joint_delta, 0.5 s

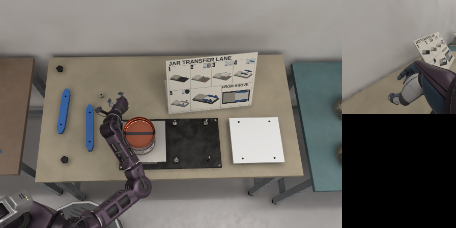R joints 60 29 -49 100 22 -67 104, 650 -50 197, 49 63 -60, 83 -56 9, 23, tips 13 14 104, 13 64 105, 5 36 62, -8 34 56, -18 33 50. Torso joints 654. Base. Camera 114 -476 1608, 36 11 -93, 35 -94 3

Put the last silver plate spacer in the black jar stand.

R463358441335385518551499t500500500i501500500r500500500l500500500
